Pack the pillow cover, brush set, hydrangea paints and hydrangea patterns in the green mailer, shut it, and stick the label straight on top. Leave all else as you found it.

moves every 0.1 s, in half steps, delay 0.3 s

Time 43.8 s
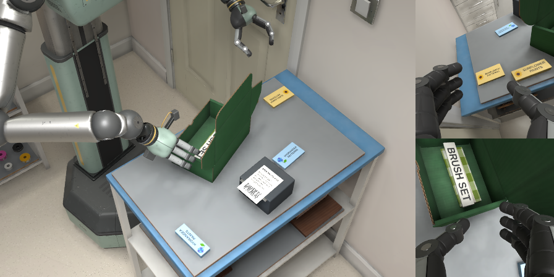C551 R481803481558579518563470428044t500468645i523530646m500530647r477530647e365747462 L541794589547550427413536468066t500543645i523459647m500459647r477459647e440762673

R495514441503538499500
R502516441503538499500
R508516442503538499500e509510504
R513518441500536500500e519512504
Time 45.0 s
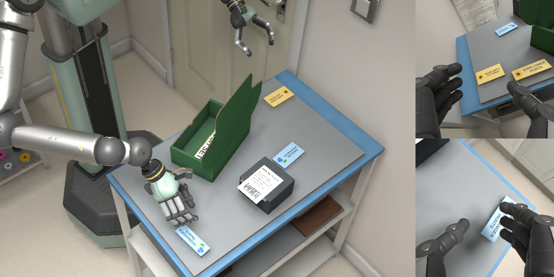C551 R485815439552579469484474405044t500468645i523530646m500530647r477530647e368754467 L541794589547550428413536468066t500543645i523459647m500459647r477459647e440763673

R506528477498520496500e519504504
R501516488
R498504499498504499500
hold
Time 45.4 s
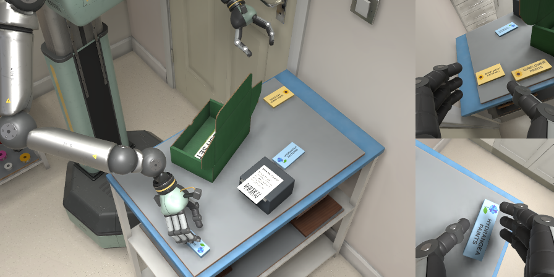C551 R488820428544579457462473412044t500468645i523530646m500530647r477530647e376757469 L542794589547550428413536468066t500543645i523459647m500459647r477459647e440762673

R499498504
hold
R499506502
R498514503500498500500
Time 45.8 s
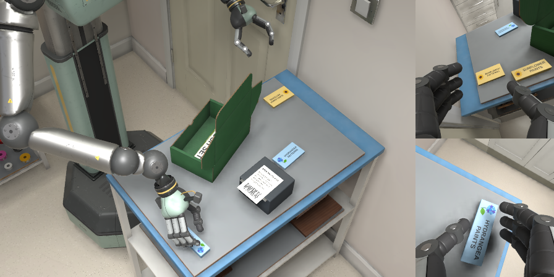C551 R488822427543578455459472413044t500468645i523530646m500530647r477530647e377758469 L541794589547550427413536468066t500543645i523459647m500459647r477459647e439762673

R498518503
R499518502t500502500i500499500m500498500r500498500
R499516502t500503499m500499500r500499500
R499514502t500507498i500497499m500497499r500497499
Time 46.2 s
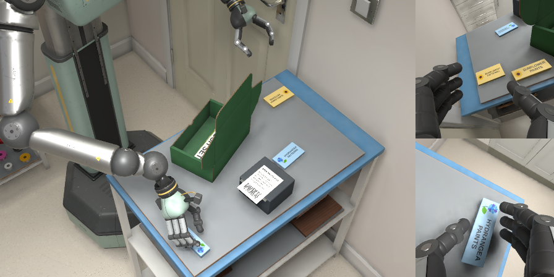C551 R488824427544578455459472413044t500468645i523530646m500530647r477530647e378758469 L541794589547550427413536468066t500543645i523459647m500459647r477459647e439762673

Rt500502500i500498500m500498500r500499500
Rt500504500m500497500r500497500
R497500501t500506499i500497500m500496500r500496500
Rt500511497i500494499m500494499r500493499
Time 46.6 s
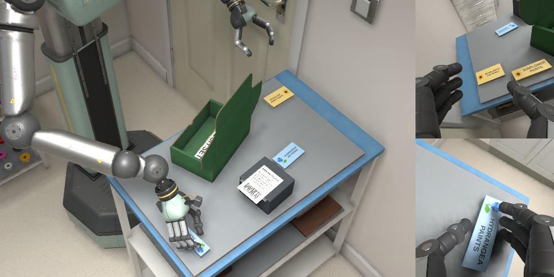C551 R488827428544578455459472413041t500471645i523529646m500529647r477528647e378759470 L541794589547550427413536468066t500543645i523459647m500459647r477459647e439762673

R498502499t500512497i500493499m500493499r500493499
Rt500508498i500495499r500495499
Rt500508498i500496499m500493498r500495499
Rt500508498m500491498
Ri500498500
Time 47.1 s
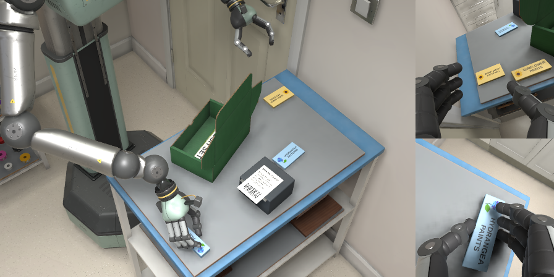C551 R488828428544578455459472413030t500478643i523523646m500526646r477523646e378759470 L541794589547550427413536468066t500543645i523459647m500459647r477459647e440762673

Rt500509498i500498500m500490498r500494499
Ri500498500
Ri500498500r500493499
hold
Rt500510497i500498500m500489497r500492498
R497486501
R498468503500498500500
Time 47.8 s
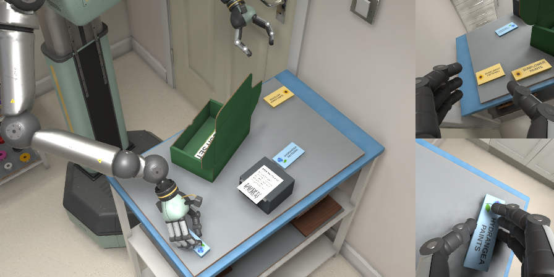C551 R488828428544578455459472413029t500480644i523518645m500526647r477523647e378759470 L541794589547550427413536468066t500543645i523459647m500459647r477459647e440762673

R495450514502488501500
R489440527502478501500m500499501r500489497e477482484
R482450544502470501500t500509497i500499500r500488496e468480483
R479466556503466502500t500510497r500487496e466482486
